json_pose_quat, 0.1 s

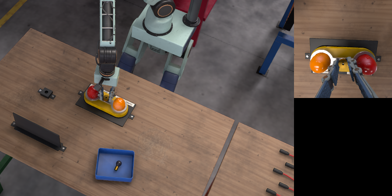R 503 -33 72, 0 0 -100, 28 -96 0, 26. Camera 1472 436 1646, -55 -16 -82, -42 90 10
{"arm": {"position": [0.503, -0.033, 0.072], "rotation": [0.002, -0.990, -0.142, 0.001], "gripper": 0.026}}

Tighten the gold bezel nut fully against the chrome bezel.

{"arm": {"position": [0.503, -0.034, 0.073], "gripper": 0.012}}
